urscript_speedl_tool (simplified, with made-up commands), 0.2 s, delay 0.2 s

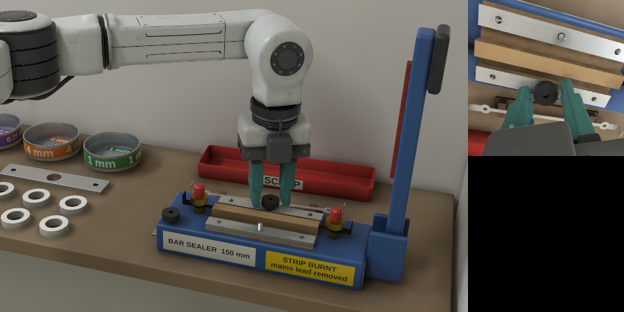R 67 538 875, 0 100 0, -99 0 -16, 33. Camera 618, 1 48 88, 100 -3 0

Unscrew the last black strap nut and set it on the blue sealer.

speedl(in_tool([0.000, 0.000, 0.000, 0.00, 0.00, 0.00]), a=5)
rq_move(220)
